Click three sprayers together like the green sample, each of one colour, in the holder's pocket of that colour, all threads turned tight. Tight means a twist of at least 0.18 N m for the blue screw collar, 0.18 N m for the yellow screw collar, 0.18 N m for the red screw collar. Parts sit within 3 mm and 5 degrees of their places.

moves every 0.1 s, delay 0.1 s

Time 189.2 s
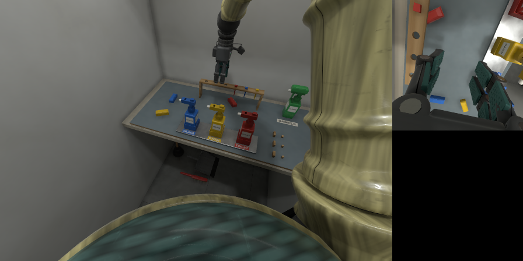C548 R531598427499600500465500406056e533471329

R543507537
R535509531
R523514521
R510519510
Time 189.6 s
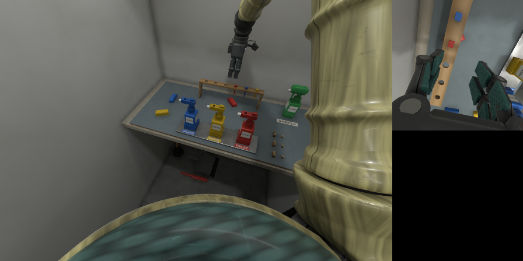C549 R550601443499600500465499406056e544481341

R502513503
R499504500
hold
hold
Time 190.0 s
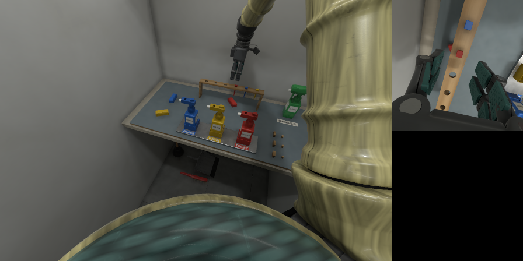C549 R553607446500600500465500406056e546484345

R499509500500499500484
R499520500
R500527500
R500528499
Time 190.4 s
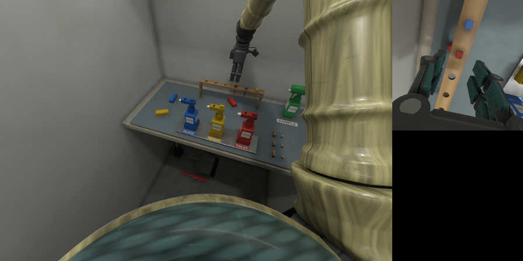C548 R553611446500600500466500406040e546486346

R499522499
R499514499
R499506500
hold
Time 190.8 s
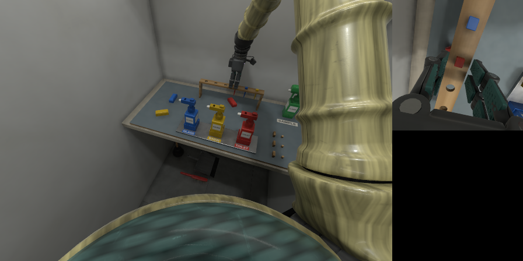C549 R553620446500600500466500406040e545490350

hold
R500499500500499500460
hold
hold
